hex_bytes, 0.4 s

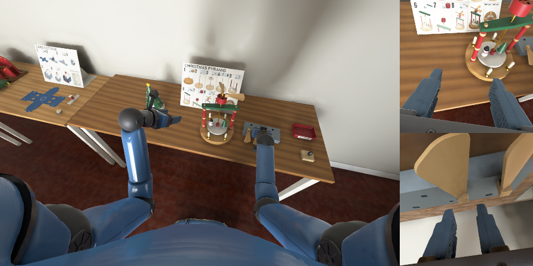R 371 752 565, 23 59 77, -96 0 29, 30. L -126 504 456, 41 64 65, 85 0 -53, 65. Base. Head 3 54. Camera 826, 0 81 58, 100 0 0

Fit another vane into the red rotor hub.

86D7FB88B800800800AEE8008008008008008004F7800800800800800
